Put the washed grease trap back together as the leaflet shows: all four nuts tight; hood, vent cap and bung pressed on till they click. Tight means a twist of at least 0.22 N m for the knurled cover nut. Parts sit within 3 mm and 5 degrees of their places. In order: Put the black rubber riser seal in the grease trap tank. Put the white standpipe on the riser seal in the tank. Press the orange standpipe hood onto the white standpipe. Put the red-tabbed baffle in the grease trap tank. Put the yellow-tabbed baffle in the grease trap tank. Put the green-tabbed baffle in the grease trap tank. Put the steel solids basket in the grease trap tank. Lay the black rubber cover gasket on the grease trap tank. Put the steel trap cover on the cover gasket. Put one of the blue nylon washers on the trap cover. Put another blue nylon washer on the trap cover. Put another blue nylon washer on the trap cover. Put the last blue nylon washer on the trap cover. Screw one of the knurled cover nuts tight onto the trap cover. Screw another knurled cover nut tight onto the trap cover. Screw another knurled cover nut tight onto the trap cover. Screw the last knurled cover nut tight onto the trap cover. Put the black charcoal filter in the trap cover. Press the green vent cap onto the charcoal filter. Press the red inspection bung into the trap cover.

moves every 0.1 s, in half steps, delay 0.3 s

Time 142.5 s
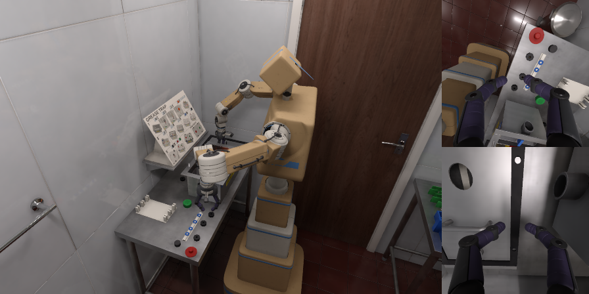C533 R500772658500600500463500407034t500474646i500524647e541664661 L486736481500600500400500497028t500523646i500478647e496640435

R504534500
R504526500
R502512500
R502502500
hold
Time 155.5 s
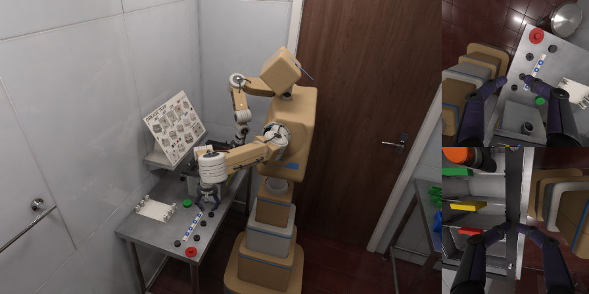C533 R520741578485599505592516463008t500485646i500509644e522637615 L486736481500600500400500497028t500523646i500478647e496640435

R504508500
R504504500
R502496502
hold
hold
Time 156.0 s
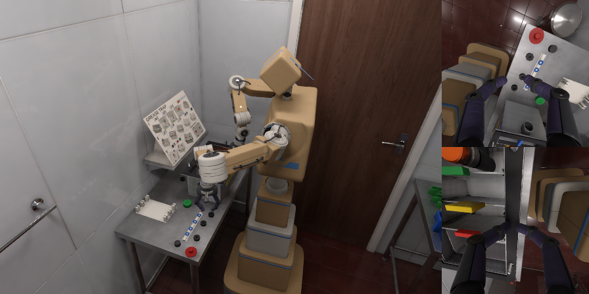C533 R520743578485599505592516463008t500484646i500509644e522639614 L486736481500600500400500497028t500523646i500478647e496640435

R504498500
hold
hold
Rt500524488i500473485
Rt500517491i500481490
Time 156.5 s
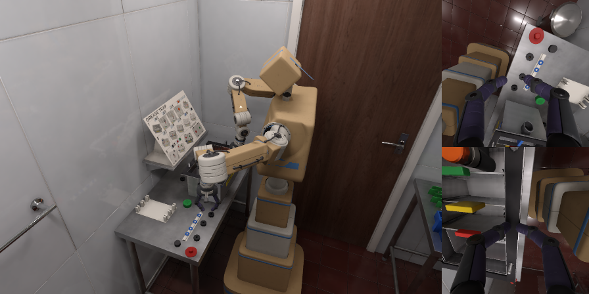C533 R520743578485599505592516463008t500484646i500509644e522639614 L486736481500600500400500497028t500523646i500478647e496640435

Rt500503497i500499499
Rt500492500i500514503
Rt500490500i500518503
Rt500489501i500518503
Rt500495500i500509501
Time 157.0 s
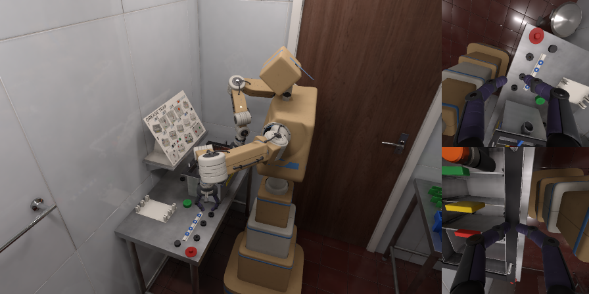C533 R520743578485599505592516463009t500484645i500510644e522639614 L486736481500600500400500497028t500523646i500478647e496640435

Rt500499500i500503500
hold
Ri500499500
R504496502
R504486500
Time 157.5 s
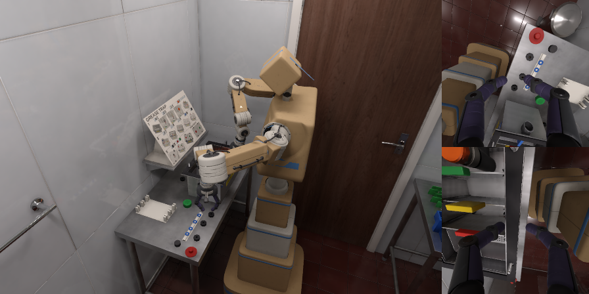C533 R520743578484599505592516463035t500474646i500526646e522639614 L486736481500600500400500497028t500523646i500478647e496640435

R506474501
R506472501
R506476501
R506484501
hold
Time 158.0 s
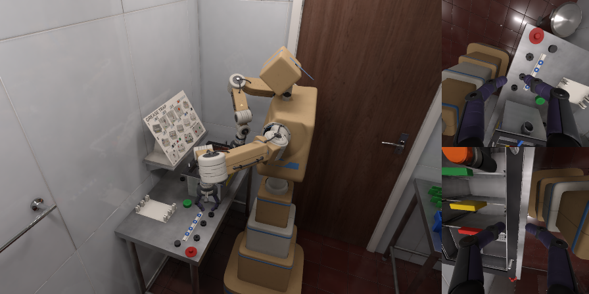C533 R520739578484599505592517464034t500474646i500525646e522636615 L486736481500600500400500497028t500523646i500478647e496640435

hold
hold
Rt500498501i500502501
Rt500487504i500513504
Rt500472504i500530504
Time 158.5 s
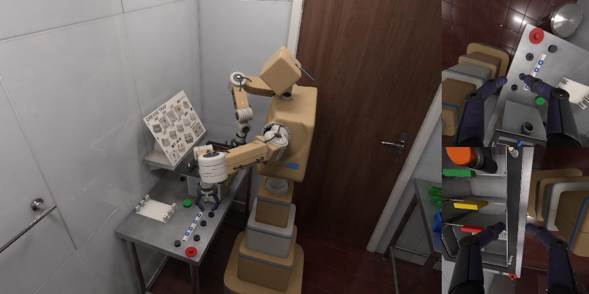C533 R521738578484599505592516463034t500474646i500525646e523635615 L486736481500600500400500497028t500523646i500478647e496640435

Rt500459501i500540501
Rt500464497i500538497
hold
Rt500490497
hold
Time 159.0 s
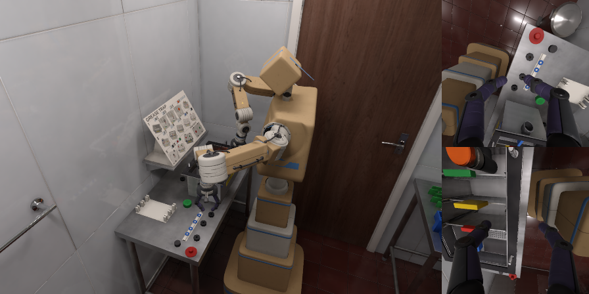C533 R521738578484599505592516463111t500435649i500563650e522635615 L486736481500600500400500497028t500523646i500478647e496640435

Ri500501499
R501492506t500511499i500490499
R503480516t500512500i500488500
R501474536500500498500t500511499i500490499
R498478560t500508499i500490499
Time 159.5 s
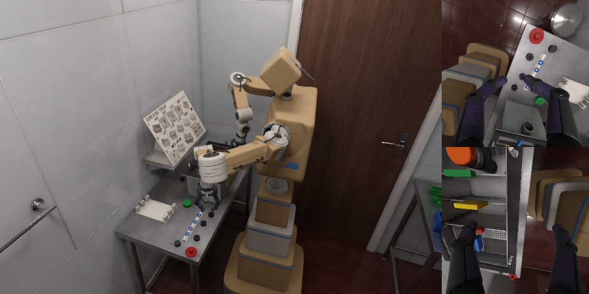C533 R521737579484599505592516463126t500427647i500572647e523635615 L486736481500600500400500497028t500523646i500478647e496640435

R497486578498502498500t500507500i500490500
R496492586t500506500i500488500
R496498588498500498500t500506500i500488500
R494500586500500496500t500506500i500489498e530496583
R492504586500500496500t500507500i500488493e535498580
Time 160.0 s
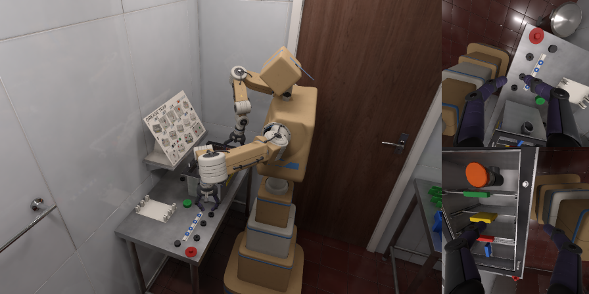C533 R519733596486599504592515463092t500444646i500552647e526631633 L486736481500600500400500497028t500523646i500478647e496640435

R488506583t500508500i500488487e537502574
R484510585498500496500t500508498i500488486
R482512585499500494500t500508495i500489490e542522570
R478516580499500494500t500508492i500490495e537534560
R473522578499500494500t500509489i500497498e532542549
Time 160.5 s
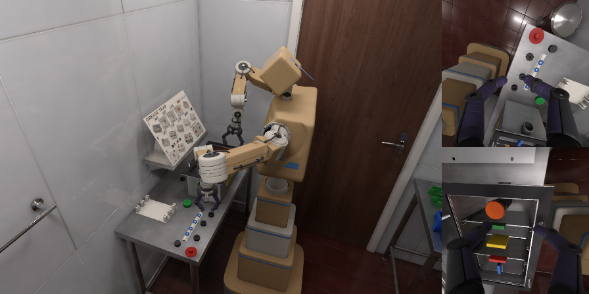C533 R516735616489599503592511463064t500454646i500534635e535631654 L486736481500600500400500497028t500523646i500478647e496641435

R471528576499500494500t500511489i500496500e525542536
R475530576498500496500t500510492
R481528575498500496500t500508496
R485530577t500506499
R489530579500500498500t500495504i500496499e515534515
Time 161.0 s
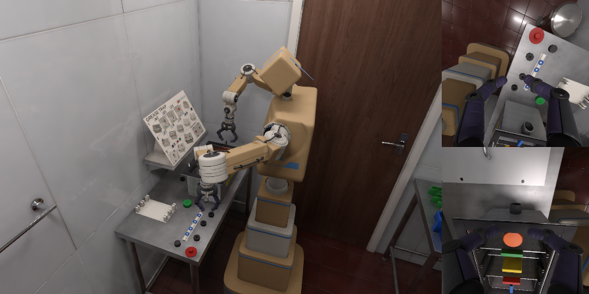C533 R509742636496600501593505463040t500469632i500526631e544640666 L486736481500600500400500497028t500523646i500478647e496641435

R493530580500502498500t500500501i500499500e515534515
R499530580500502498500t500502499
R501530578500500500500i500501500
R503530579e511530509
R503530579e511536507
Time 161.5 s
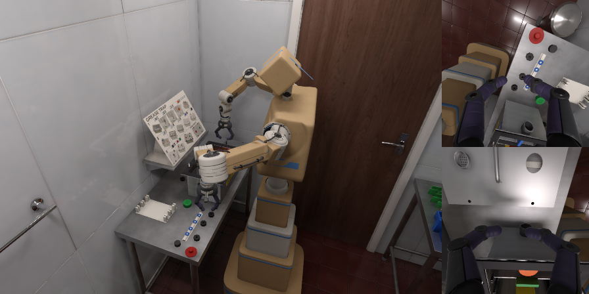C533 R506750657499600500593501462034t500472632i500523631e548647671 L486736481500600500400500497028t500523646i500478647e496641435

R505534579
R503538577502500500500
R504540567
R503542555500500500500
R504540541
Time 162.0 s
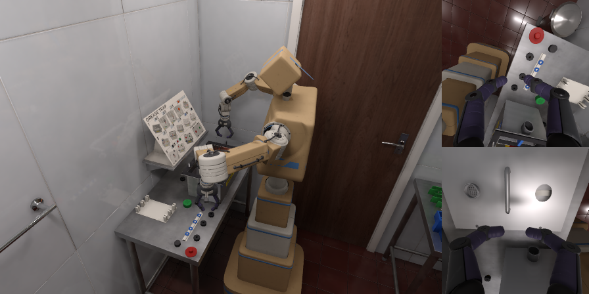C533 R506760678500600500593500462032t500475630i500524631e550656672 L486736481500600500400500497028t500523646i500478647e496640435

R502532522
R501520508
hold
hold
hold
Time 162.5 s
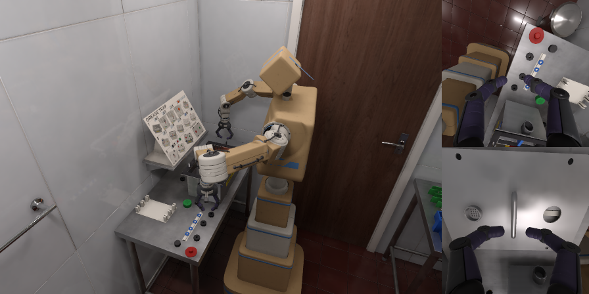C533 R506769687500600499593499462032t500475630i500524631e547665667 L486736481500600500400500497028t500523646i500478647e496640435

R504498498
R502500498
R500516498e492530479
R500532496502498500500e485552466
R504544496e482560456
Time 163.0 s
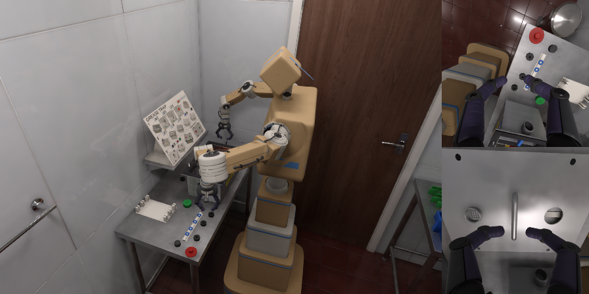C533 R506770687500600500593500462032t500475630i500524631e547665667 L486736481500600500400500497028t500523646i500478647e496640435

R502542498e481556450
R502536498e485552450
R502524498
R504512498
hold
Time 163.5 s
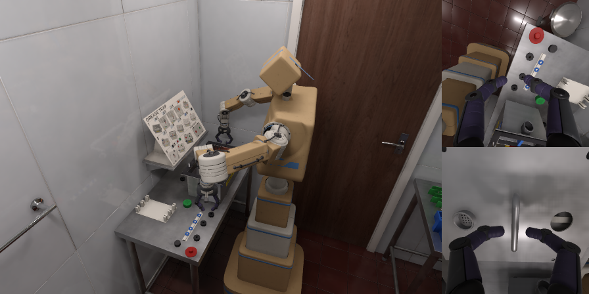C533 R506780687500600500593500463032t500475630i500524631e543679657 L486736481500600500400500497028t500523646i500478647e496640435

R504496498
hold
Rt500504500i500495500
hold
Ri500495500
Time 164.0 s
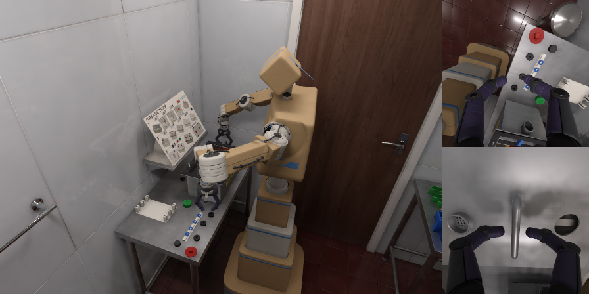C533 R505782687500600500593500463032t500475630i500524631e543681654 L486736481500600500400500497028t500523646i500478647e496640435

Rt500503500i500495500
Rt500503500i500495500
Rt500503500i500495500
Rt500504500i500495500
Rt500504500i500495500
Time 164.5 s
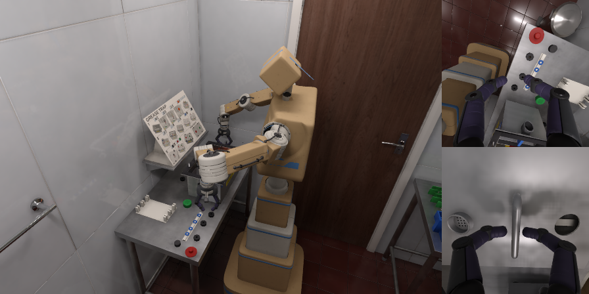C533 R505782687500600500593500463020t500480631i500517631e543681654 L486736481500600500400500497028t500523646i500478647e496640435

Rt500504500i500495500
Rt500504500i500495500
Rt500504500i500500499
Rt500504499i500501499
Rt500504499
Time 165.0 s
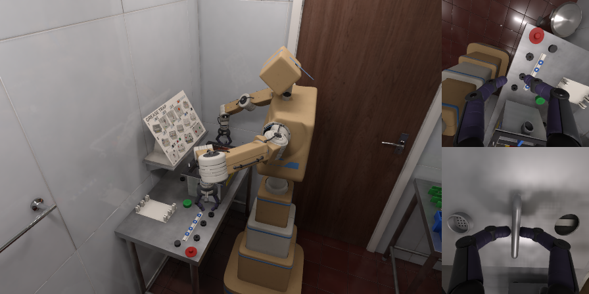C533 R505782687500600500593500463009t500486631i500511631e543681654 L486736481500600500400500497028t500523646i500478647e496640435

Rt500500499i500499499
Rt500505496i500489494
Rt500511492i500479487
Rt500516488i500473480
Ri500476482
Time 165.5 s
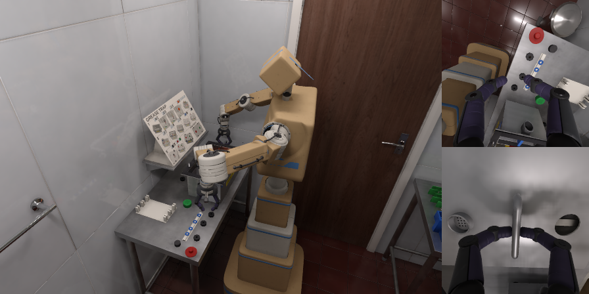C533 R505783687500600500593500463006t500489630i500512630e543681654 L486736481500600500400500497028t500523646i500478647e496640435

Rt500516489i500476482
Rt500516489i500477483
Rt500515490i500479483
R504484498i500478483
R504482498t500516489i500477482
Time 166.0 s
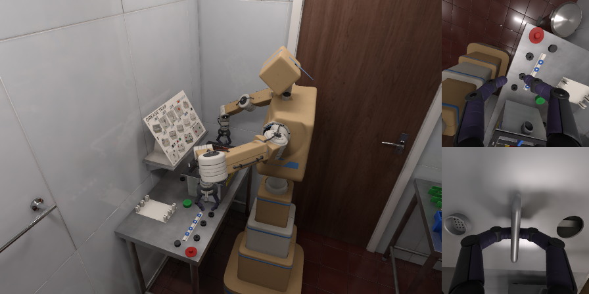C533 R506783687500600500593500463000t500494628i500504629e543682654 L486736481500600500400500497028t500523646i500478647e496640435

R502480498i500476481
R502478496i500476480
R504472496500502500500t500517487i500475479
R506462497
R506452497
